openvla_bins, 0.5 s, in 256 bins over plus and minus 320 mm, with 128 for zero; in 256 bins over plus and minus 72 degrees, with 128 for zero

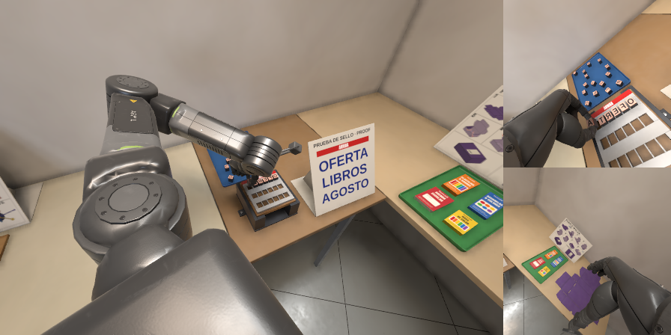R 566 -76 40, 0 69 73, 79 -45 42, 96, tips 15 -12 123, 21 106 124, 4 106 125, -13 107 122, -28 104 102. L -6 38 651, 0 69 72, 41 66 -63, 6, tips 15 -32 124, 16 -60 125, 7 -45 63, -10 -42 56, -22 -41 51. Base. Head 52 47. Camera 624, 0 -69 -73

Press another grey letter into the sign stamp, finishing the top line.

128 128 128 128 128 128 255 128 128 128 128 128 128 128 128 128 128 128 128 128 128 128 127 128 129 129 126 126 0 128 128 128 128 128 128 128 128 128 128 128 128 128 128 128 128 128 128 128 128
